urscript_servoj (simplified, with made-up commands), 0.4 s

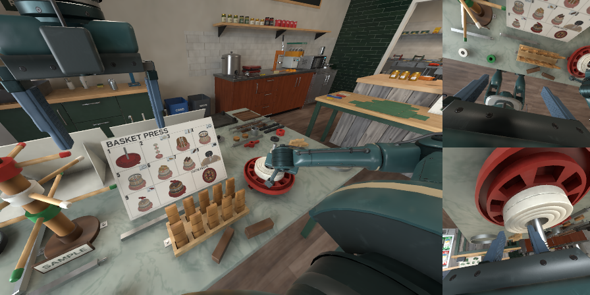R joints 67 89 -90 125 32 -82 -73, 384 -506 105, 36 -61 -71, 86 51 0, 46. L joints 136 11 -95 85 -45 98 -105, 352 -12 430, 0 0 -100, 0 -100 0, 110. Torso joints 404. Base. Camera 106 -45 530, 71 -42 -57, -51 -86 0
right: servoj([1.1771, 1.5566, -1.5652, 2.1806, 0.5522, -1.4355, -1.2658])
right: rq_move(148)
left: servoj([2.3784, 0.1957, -1.6502, 1.4824, -0.7859, 1.7181, -1.8265])
left: rq_move(0)
set_torso([0.404])
set_base([0.000, 0.000, 0.0000])

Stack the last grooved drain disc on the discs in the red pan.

right: servoj([1.1955, 1.6154, -1.5266, 2.3554, 0.5884, -1.5575, -1.2390])
set_base([0.000, 0.000, -0.0003])
